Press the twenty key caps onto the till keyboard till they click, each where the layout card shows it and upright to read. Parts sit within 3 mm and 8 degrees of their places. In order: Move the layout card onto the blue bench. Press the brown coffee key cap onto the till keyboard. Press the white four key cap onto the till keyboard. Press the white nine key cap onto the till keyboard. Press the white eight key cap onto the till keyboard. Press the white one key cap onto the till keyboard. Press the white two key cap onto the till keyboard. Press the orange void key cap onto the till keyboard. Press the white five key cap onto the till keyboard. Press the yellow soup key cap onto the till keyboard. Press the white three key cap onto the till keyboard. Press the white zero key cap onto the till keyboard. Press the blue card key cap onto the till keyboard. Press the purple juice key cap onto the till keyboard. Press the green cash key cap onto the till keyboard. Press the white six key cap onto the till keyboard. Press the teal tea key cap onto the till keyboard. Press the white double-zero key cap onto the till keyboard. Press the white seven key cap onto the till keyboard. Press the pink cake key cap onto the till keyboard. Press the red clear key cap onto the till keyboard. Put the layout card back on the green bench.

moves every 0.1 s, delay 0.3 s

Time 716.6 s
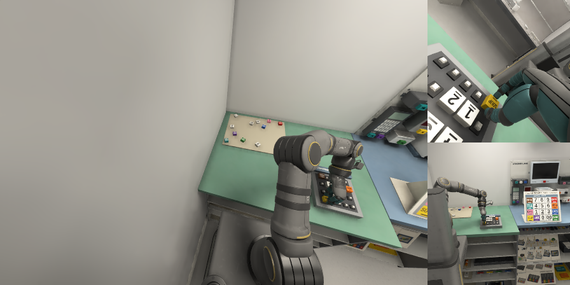C550 R616644297497600493473492404013t513521604i513556605m506538553e553572301

R478490529500475498500i500501500m500499507
R469495541501466497500m500500505
R461499550501457497500m500501504
R458500556502452497500
R455500559502449497500
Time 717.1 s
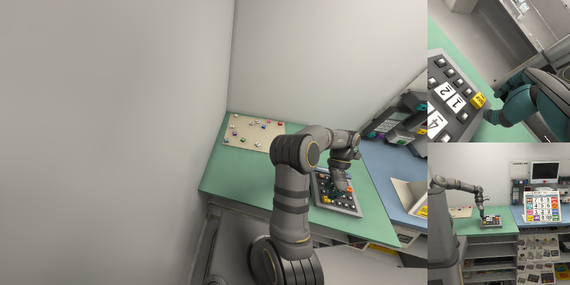C550 R611638304500600493493493401015t513519604i513559605m506536559e543567297

R455500560503449498500
R455499560503448498500
R455500559504448499500
R456499559504448499500
R456500559504449500500
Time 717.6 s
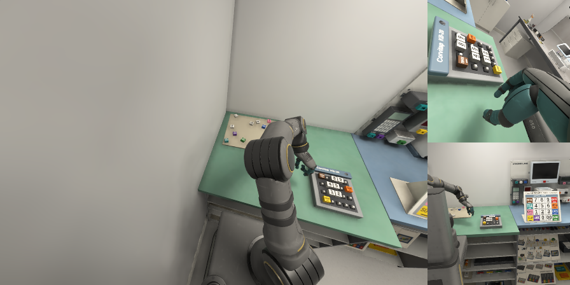C550 R592638330508600499562494422016t513519604i513559605m506537562e527563289

R457499560504449500500
R457500560504449501500
R457499560504448502500
R458499561504448502500
R459499561504448503500
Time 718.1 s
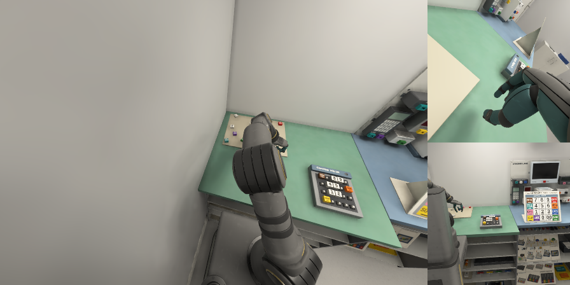C550 R572638357505599510600496491016t513519604i513559605m506537562e523561283

R459500562504448503500
R459506562503448504500
R459513561502448504500
R462519558502452504500
R467520553502457504500
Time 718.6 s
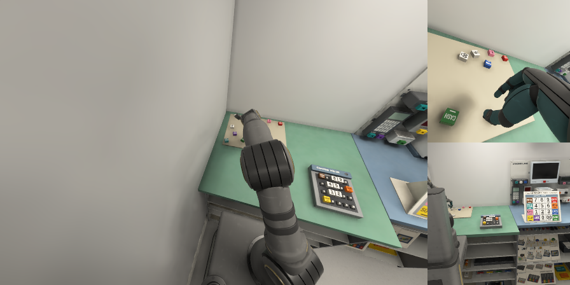C550 R551638384492599512575498566016t513519604i513559605m506537562e531562289

R476516542501466504500
R485512531501475504500
R493506517501486503500
hold
hold
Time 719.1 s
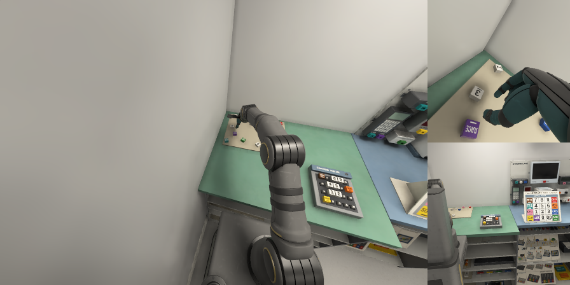C551 R534646407482598503518500598016t513519604i513559605m506537562e547579305

hold
R502500500
R501501500t500497501i500503500
R496506501500502501500
R491512501500503501500
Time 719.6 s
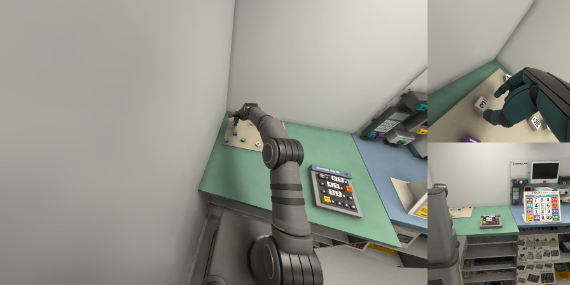C551 R533647410480598502509499600016t513519604i513559605m506537562e549582307

R491515501
R495513500
R500508500
hold
hold
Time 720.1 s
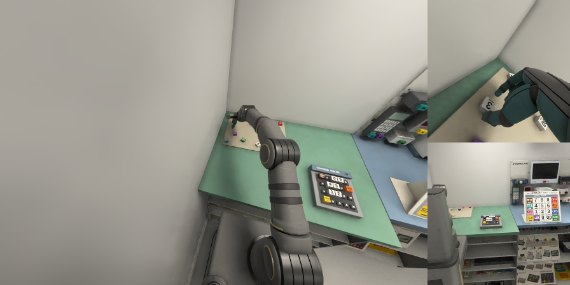C551 R530651411479598503512500599020t513516605i513562605m506537562e547584308

hold
Rt500505500i500497500
R500500500t500510500i500492500
Rt500512500i500488500
Rt500506499i500495499
R501495499t501515495i502486495m500500498
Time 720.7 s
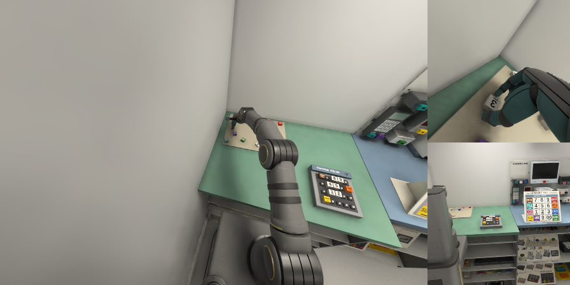C551 R530653411479598503512500599017t513519605i513560605m506537562e547584308

R501491499t503527488i505475488m500500497
R501484499t504532484i506470485
R502479499500501500500m500500497
R507473493500506500500i506470485
R514472485499512500500m500500497
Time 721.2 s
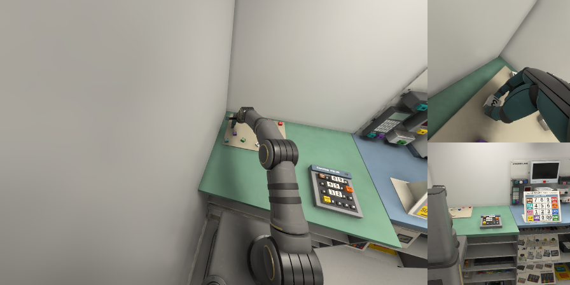C551 R530651411479598503512500599007t513526604i513554605m506537560e547583308

R525474473499522500500
R536479463499531500500
R545486453500539500500m500500498
R551493448500544500500
R553498445500547500500
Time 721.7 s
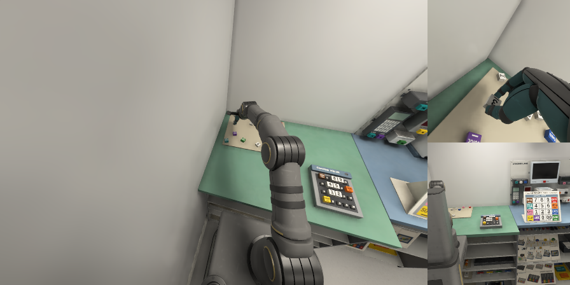C551 R536640404480598506530500596006t513527604i513554605m506537556e543570299

R554499444499548500500m500500498
R553499444499548500500
R553500445499548499500
R553500445499547499500
R553501445498547499500
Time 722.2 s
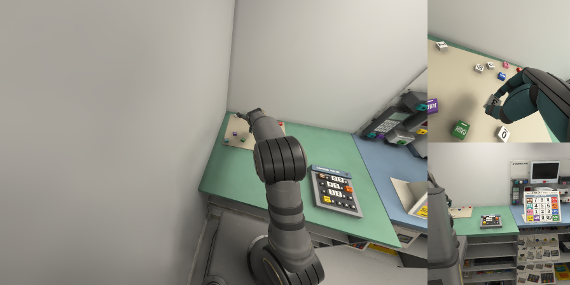C550 R558638382487598518583501556006t513527604i513554605m506537554e530559285

R553500445498548500500
R553501446499548500500
R553500446499548499500
R553501446498547499500
R552500447498547500500
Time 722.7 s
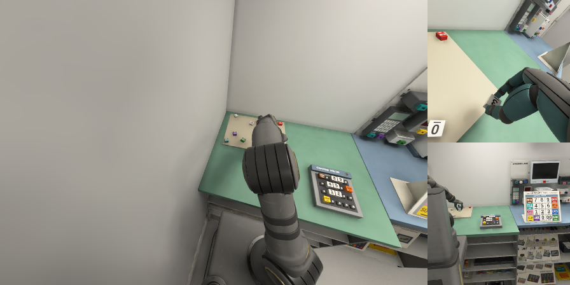C550 R582638357501598521599502486006t513527604i513554605m506537553e527559283

R553500447499548500500
R553500447499548500500
R553501447499547500500
R553500448499546500500
R552500449499546500500
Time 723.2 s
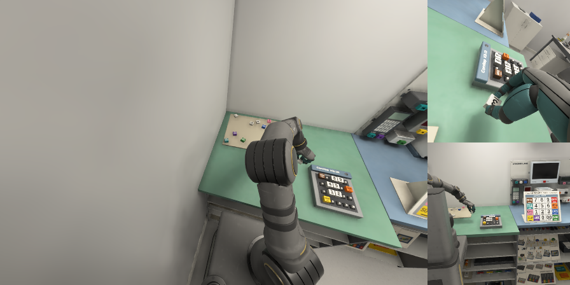C550 R605638333515598514564501423006t513527604i513554605m506537553e533563291

R549500452499543500500
R544502456499539500500
R535505465500530500500t503530486m500501500
R525508475500522500500
R514510486500512499500
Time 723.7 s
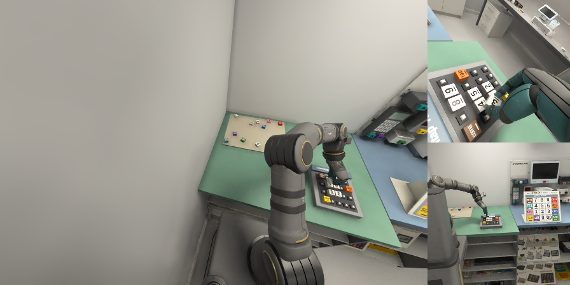C550 R630638308520598499492500400006t513527604i513554605m506537553e552572301

R506510494
R501507499
hold
hold
hold
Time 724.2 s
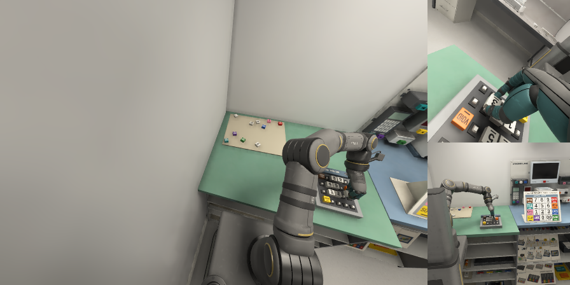C550 R636642301520598494472500404007t513526604i513554605m506538553e561577303

R500503500499500501500
R500507500498500501500
R501510500
R501510501
R500510501
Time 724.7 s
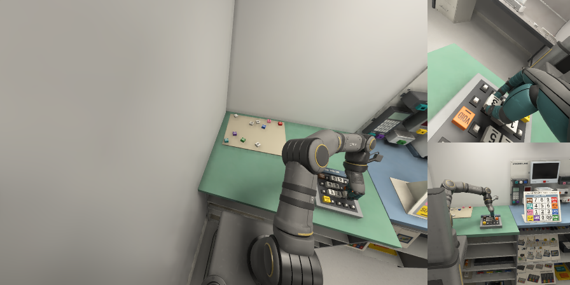C550 R636644301520598493472499404007t513526604i513554605m506538553e561578303

R500509501
R500509500
R500510500
R500510500
hold
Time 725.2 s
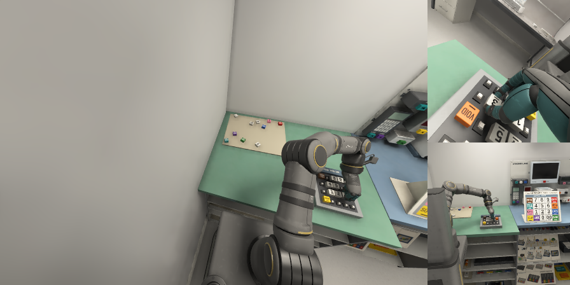C550 R637647301520598492473498404007t513526604i513554605m506538553e562580304

Rt503531485
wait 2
R500504500t501517494i502484494
R500501500t500499500i500499500
R501500500i500501500
R501499500t500499500i500501500
R500495500t500499500i500502500
R500489500t500498500i500502500
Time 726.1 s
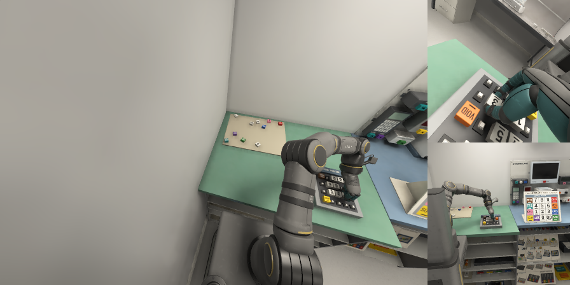C550 R636648301520598493473498404009t514525604i513555605m506538553e562580304

R500483500t500497500i500503500
R499479501i500501500
R494480507500494501500t500497500m500499504
R486483514500487502500m499500505
R474489525500475502500t499498500m499500505
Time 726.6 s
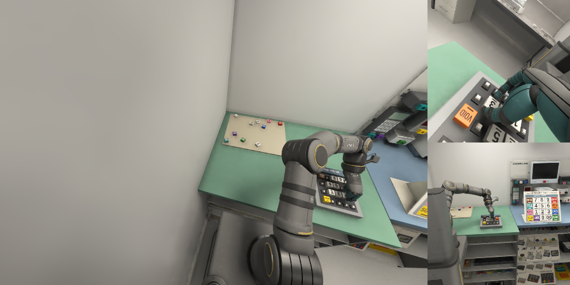C550 R636643301520598493473498404014t513522604i512559605m506538553e561578303

R463495535500466503500m500500505
R453498544500457504500m500500502
R448499550500452504500m500500502
R445499553499449504500m500500502
R445500554499448504500
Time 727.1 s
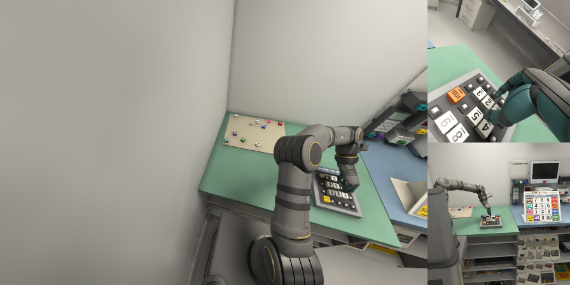C550 R626638311518598499505498400016t513519604i513559605m505537560e546570299

R445500554498448504500
R445500554497448504500
R445499555496448503500
R446500555496448503500
R446506555496449502500
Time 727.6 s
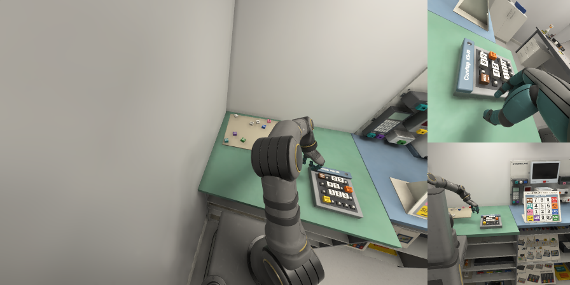C550 R602638335508599508575499434016t513519604i513559605m505537562e531561288

R446512554497449501500
R448518552497452500500
R454520547497457500500
R464519537498466500500
R475514526499475500500
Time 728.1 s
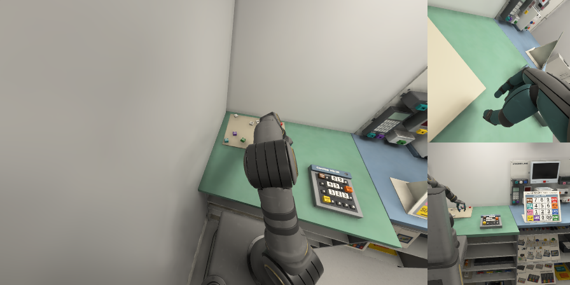C550 R577640360500600504600499509016t513519604i513559605m505537562e527561286

R487508514500486501500
hold
hold
hold
hold
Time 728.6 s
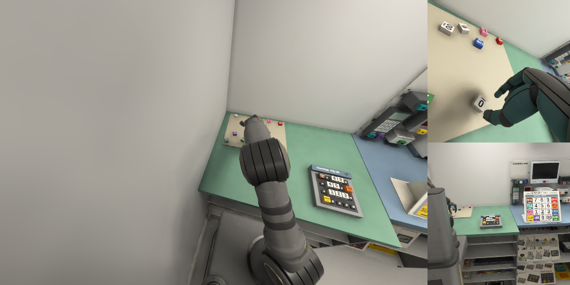C550 R563647373500600500587500550016t513519604i513559605m505537562e527563289

hold
R502500500
hold
R502500500
hold
hold
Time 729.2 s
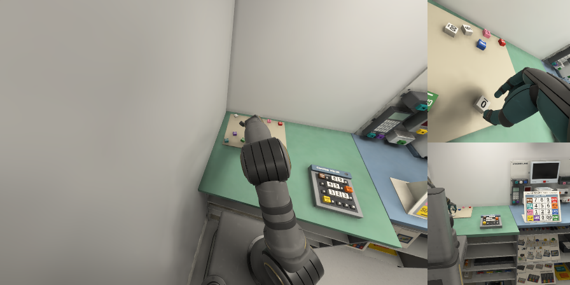C550 R563647373499600501587500550016t513519604i513559605m505537562e527563289

R500506503499499499500t500497500i500503500
R498513505
R498516505
R499513503
R501508500
hold
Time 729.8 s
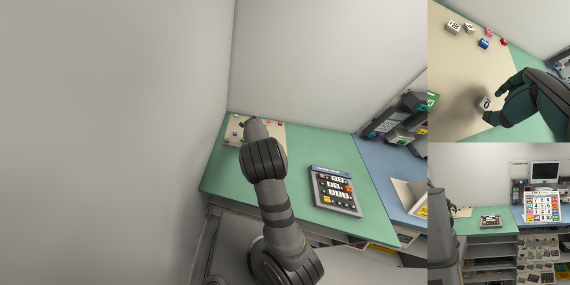C551 R563651374500600500586500550020t512517604i513561605m505537562e527566291

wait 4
R500500500
hold
R499499500
R500499500
hold
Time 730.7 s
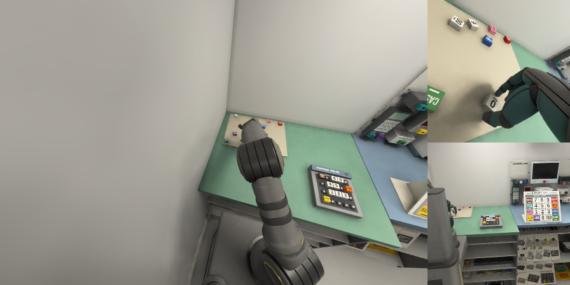C550 R563653374500600500586500550020t512516604i513562605m505537562e526567292

hold
R501500500t500503500i500498500
R501501500t500509500i500492500
Rt500512500i500489500
R500500500t500506500i500493500
R500495500t501508498i502492498
R501491500t503520492i504480492m500500498
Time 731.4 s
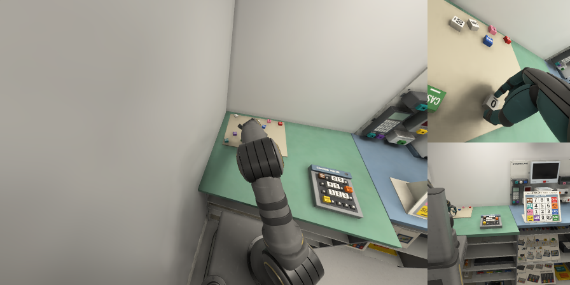C550 R563653374500600500586500550011t512523604i512556605m505537562e526567292

R501484500t504531486i506471485m500500497
R502479499500501500500
R507474492500506500500t504531486i505470485m500500497
R514472484500513500500i506471485
R525474470500525500500t504531485m500500497
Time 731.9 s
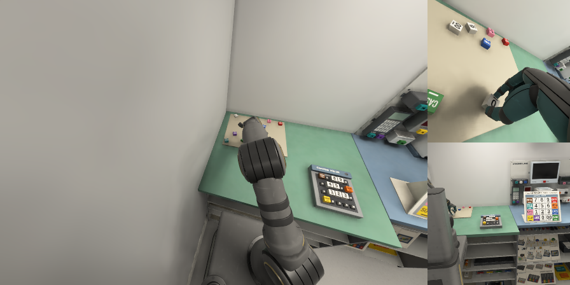C550 R563648374500600500587500550007t513525604i513553605m506537559e527565291

R535479459500535500500
R543487449500544500500
R548494443499549500500m500500498
R550499439499552500500
R551500438499553500500
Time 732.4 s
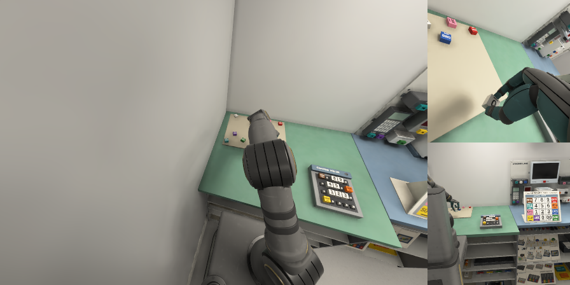C550 R574638361500600501599500513007t513526604i513553605m506537556e528560285

R552501438499553500500m500501498
R552500438499553500500
R552500438499553500500
R551500438499553500500
R551500439499552500500
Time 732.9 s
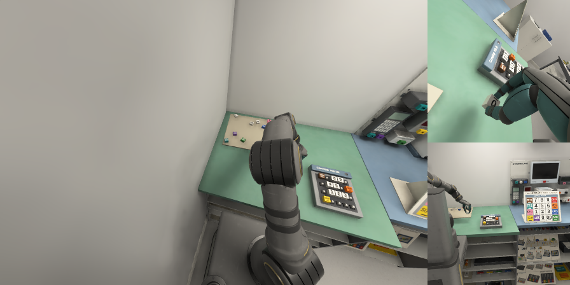C550 R596638334500600501578501437008t513526604i513553605m506538553e533560288

R550500440499552500500
R548500443500549500500
R543501448500544500500
R533504459500534500500
R524508471499524500500
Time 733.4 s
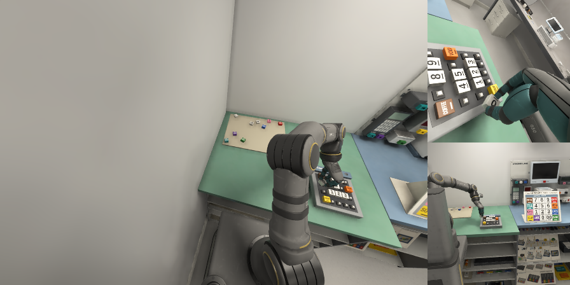C550 R618638306500600500508500400008t513526604i513553605m506538553e548566296

R513510484499513500500
R506510493
R501507499500501499500
hold
hold
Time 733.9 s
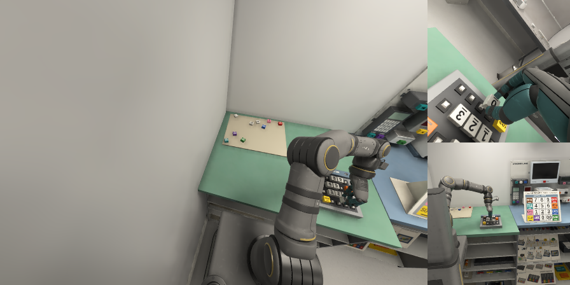C550 R628641294500600499472499404008t513526604i513553605m506538553e561572299

hold
R500504499
R499509499500499501500
R499511499
R500510500
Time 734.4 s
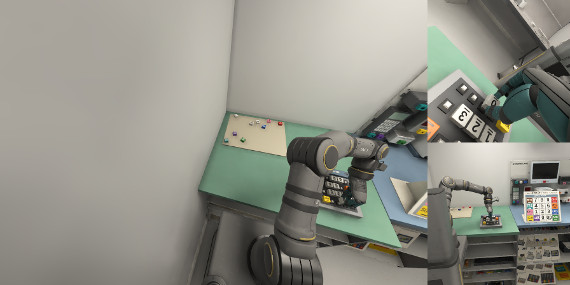C550 R628642294501600500472500404008t513526604i513553605m506538553e561572299

R500509500
R500510500
R500510500
R500510500
hold
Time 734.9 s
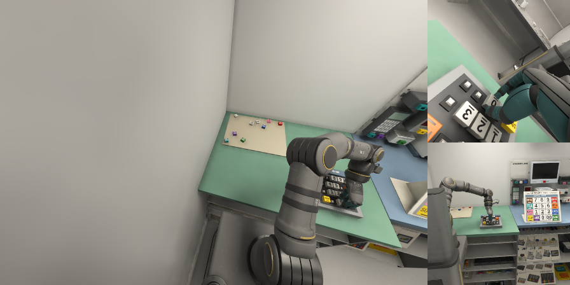C550 R628647294500600500473499404008t513525604i513553605m506538553e561574300

hold
hold
R500503500t502524490i504478490
R500500500t501509498i501492498
R500499501t500499500i500501500
R501498501t500499500i499501500
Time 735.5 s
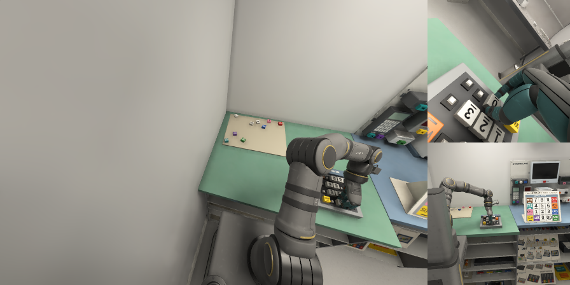C550 R628647294500600500473500404008t513525604i513553604m506538553e562574301

R500495500t500499500i500501500
R500490500t500498500i500501500
R500484500t500497500i500502500
R500479502500499500500
R497480508500494499500t500498500m500499504
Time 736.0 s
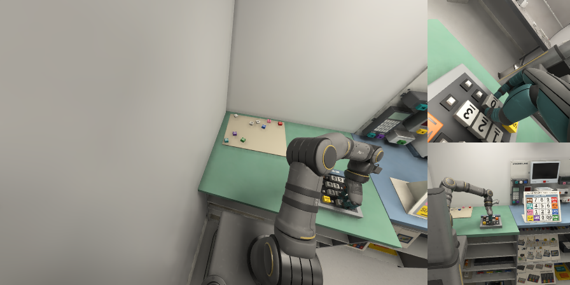C550 R628646294500600500473499404012t513522604i513556605m506538553e561573300

R493483518499487499500i500501500m500500505
R486490533499476498500i500501500m500500505
R481495546500467498500i500501500m500500505
R476499557501458497500m500499502
R474499563501453497500i500501500m499500502
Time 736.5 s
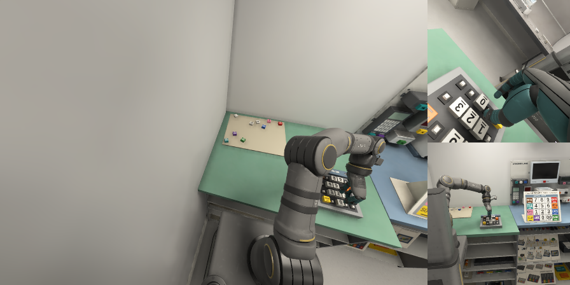C550 R626638300501600499487499401016t513520604i513558605m506538557e556569298

R472500567501451496500m499500502
R472500568502450496500m500500502
R472500568503450497500
R473499568503450498500
R473499568504450498500m500499501
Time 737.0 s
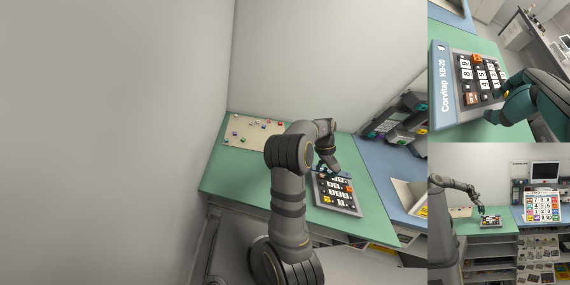C550 R614638327506600503555499416016t513520604i513559605m505537561e541566296

R473499568504450498500
R474499568505450499500
R474499568505450500500
R475499568505450501500
R475501568504450501500
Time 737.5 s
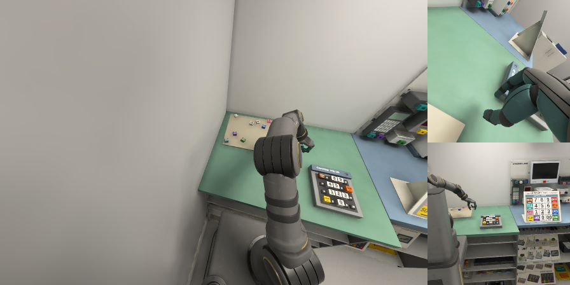C550 R602638358503599511598500479016t513520604i513559605m505536562e536564293

R476507569504450501500
R476514568504451502500
R478519564504453502500
R480520558504458503500
R486516546504467503500
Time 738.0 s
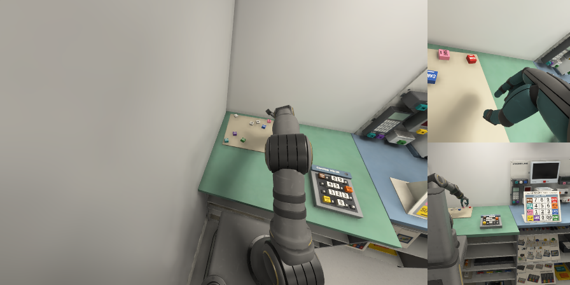C550 R589640389491599513584501554016t513520604i513559605m505536562e546568298

R491512533503477503500
R497506518502487502500
hold
hold
R502500499501500501500
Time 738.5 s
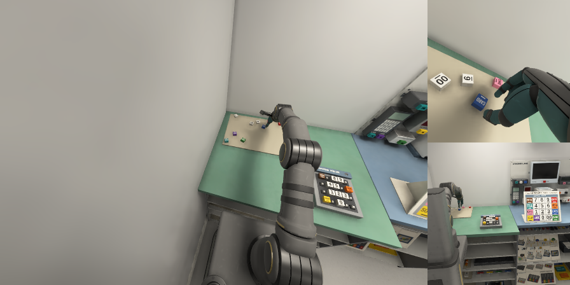C551 R581647408483598510550500587016t513520604i513559605m505536562e561582306

hold
hold
R496507503t500497500i500503500
R491514505
R491517505
